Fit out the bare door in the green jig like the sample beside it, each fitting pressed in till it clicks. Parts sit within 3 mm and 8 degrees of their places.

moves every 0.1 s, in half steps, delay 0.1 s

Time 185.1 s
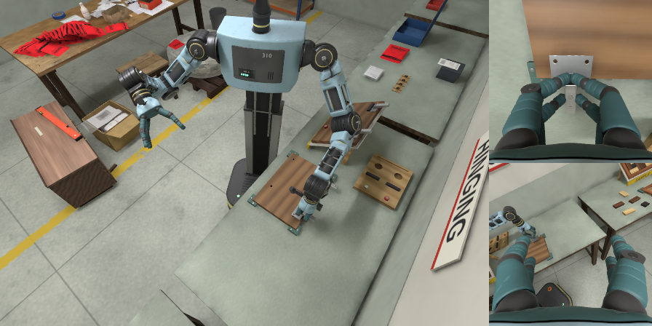C554 R426662401548551429412521457112t519434631i519566631m481566631r481434631e406685496 L555750366500600500563500578000t518507629i519494629m481487630r481514630e595687430

Lt500472480i500539464m500543466r500458467
Lt500472479i500540463m500543465r500457466
Lt500471479i500540462m500544464r500456465
Lt500470478i500541461m500544463r500456464
Lt500470477i500541459m500545461r500455462
L503498502i500542458m500546460r500455461
Lt500469476i500542457m500546459r500454460
hold
Lt500469475i500543456m500546458
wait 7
L501500503
L501502503
L499504502
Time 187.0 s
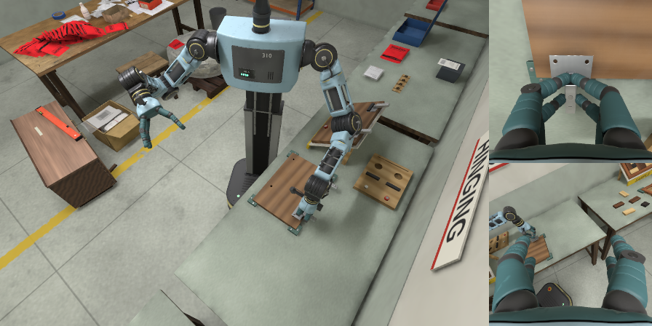C554 R426662401548551429413521457112t519434631i519566631m481566631r481434631e406685496 L556750366500600500563500578000t518507629i519494629m481487630r481514630e596687431

L499508502501502503500
L497510501
L499508502
L499506502502500501500
L502508501
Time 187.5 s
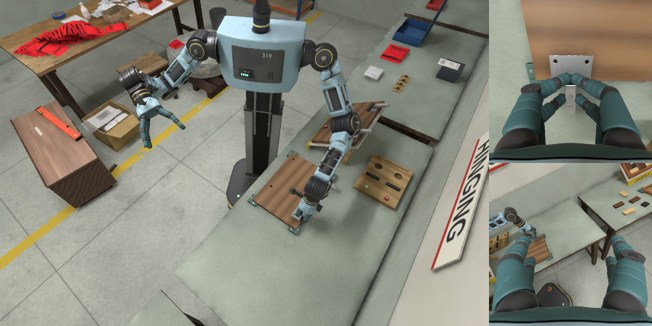C554 R426662401548551429412521457112t519434631i519566631m481566631r481434631e406685496 L555752366498600501563500577000t518507629i519494629m481487630r481514630e595687431

L502510501
L502512501
L501512503
L501510503
L501508503
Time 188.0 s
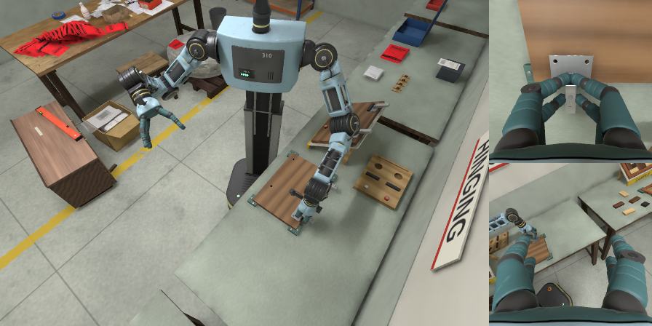C554 R426662401548551429412521457112t519434631i519566631m481566631r481434631e406685496 L555754365498600501563500577000t518507629i519494629m481487630r481514630e594687430

hold
hold
hold
hold
L501502503
L501508503
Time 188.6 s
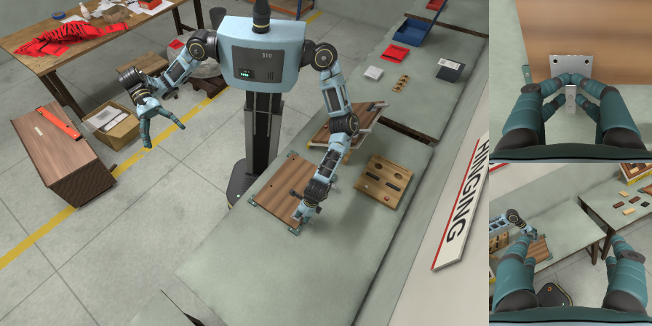C554 R426662401548551429413522457112t519434631i519566631m481566631r481434631e406685496 L555755365498600501563500577000t518507629i519494629m481487630r481514630e594687431

L502514501
L502520501
L502526501
L502528501
Lt500469476i500542457m500546457r500454458
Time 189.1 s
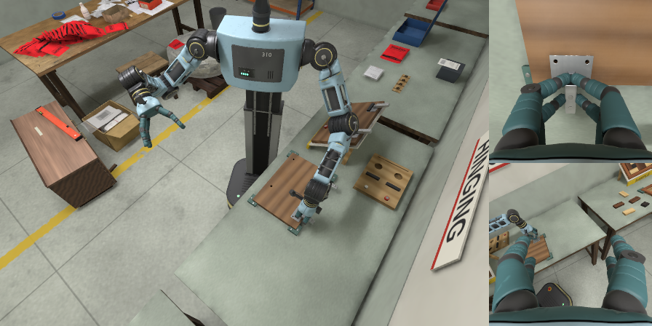C554 R426662402548551429413521457112t519434631i519566631m481566631r481434631e406685496 L555755365497600501563501577000t518508629i519494629m481487630r481514630e593687430

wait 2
L501522503t500475483i500535471m500539471r500461471
L501518503t500491495i500514492m500515493r500484493
L501510503t500501500i500499500m500499500r500501500
L502504504t500503500i500496500m500497500r500503500
L502500504t500505501i500494501m500495500r500504500
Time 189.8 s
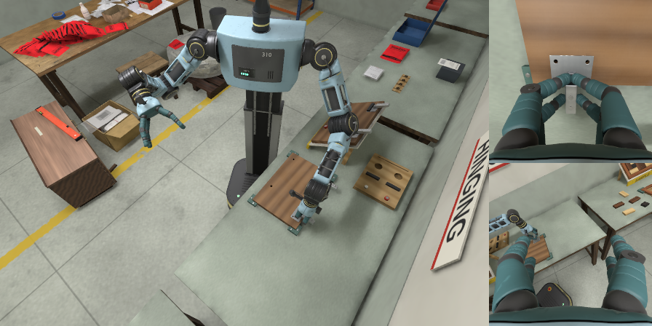C554 R426662402548551429413521457112t519434631i519566631m481566631r481434631e406685496 L555756365498600501563500578000t518508628i519494628m481486630r481516631e593688430

L502492504t500522502i500476502m500482500r500517500
L502478504t500540501i500458501m500471500r500533499
L502462504t500537500i500465501m500474500r500527500
L504452505499502502500t500519500i500480500m500484500r500515500
L513448509501506503500t500503501m500493500
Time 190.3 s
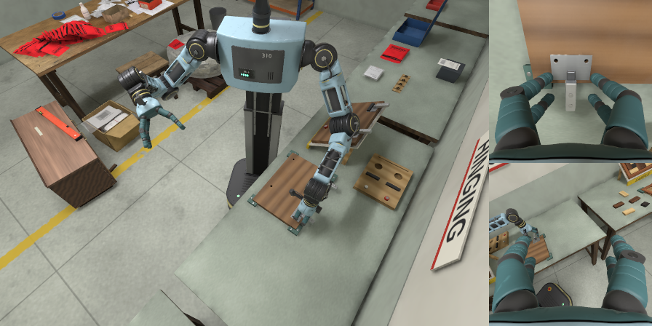C554 R426662401548551429412521457112t519434631i519566631m481566631r481434631e406685496 L555752366498600501563500577072t518546630i519458631m481459631r481544631e595687431

L535456520504516505500
L560468537509528508500
L596480558516546513500
L626488575521560516500
L648492584527570517500
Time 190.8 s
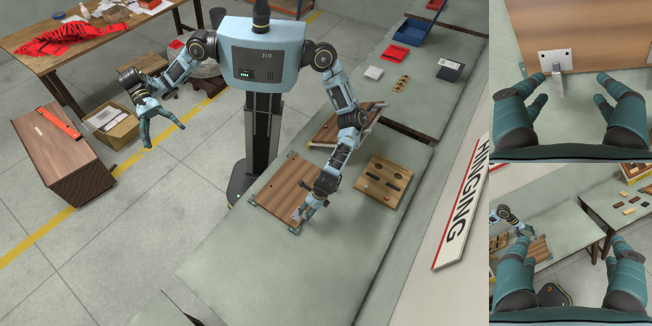C554 R426662401548551429413522457112t519434631i519566631m481566631r481434631e406685496 L566745372494600507576500565074t518545631i519455631m481455631r481545631e608682436

L659494589531576515500
L664494592535580513500
L664494592534582510500
L665494591536582507500
L664494590537582502500
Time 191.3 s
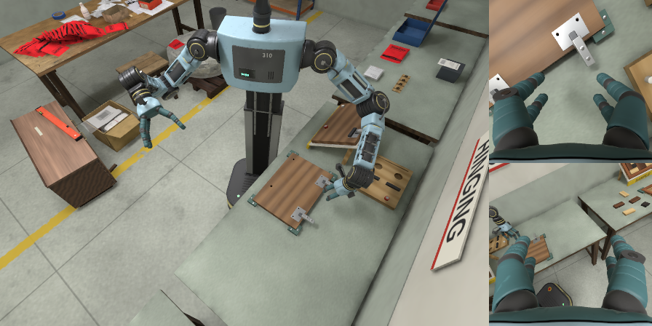C554 R426662401548551429413522457112t519434631i519566631m481566631r481434631e406685496 L594744388494596529597500523074t518545631i519455631m481455631r481545631e621672443

L664494590538582496500
L661496590536580492500
L656496587534578489500
L645500582532574487500
L623508571528564487500
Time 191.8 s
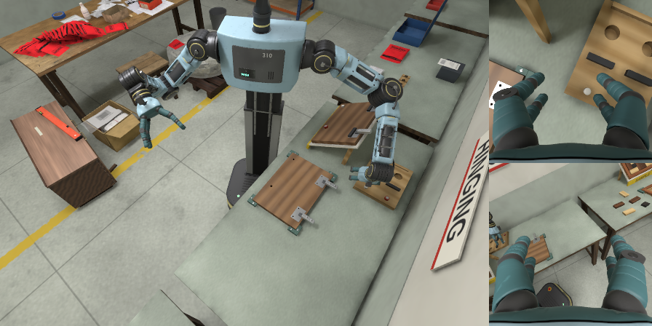C554 R426662401548551429413521457112t519434631i519566631m481566631r481434631e406685496 L626743406517586548595500468074t518545631i519455631m481455631r481545631e629661447

L597516556520552487500
L564522537514536490500
L538526522
L518522512
L507516507501504498500
